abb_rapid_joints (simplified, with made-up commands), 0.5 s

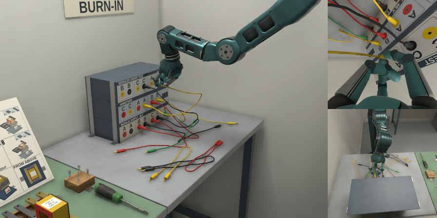R joints -2 44 61 -16 -110 -2, 678 -42 1062, 57 -22 -79, 82 14 55, 19, tips 0 29 106, 10 6 151, -11 6 151. Torso joints 836. Base. Camera -129 1079 1441, 55 -77 -34, -82 -58 -1
MoveAbsJ [-2.1,44.0,61.2,-15.9,-110.4,-1.5], v10, fine, tool0;
g_MoveTo 19.0;
Set_thumb [0.0,29.4,106.1];
Set_index [10.2,5.9,150.6];
Set_middle [-10.5,6.1,150.6];
Set_torso [835.6];
Set_base [0.0,0.0,0.0];

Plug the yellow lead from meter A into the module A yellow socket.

MoveAbsJ [-2.2,46.5,56.5,-15.9,-109.3,-1.1], v40, fine, tool0;
g_MoveTo 16.0;
Set_thumb [0.0,29.5,106.1];
Set_index [-6.8,-4.1,138.5];
Set_middle [9.9,-5.6,136.0];
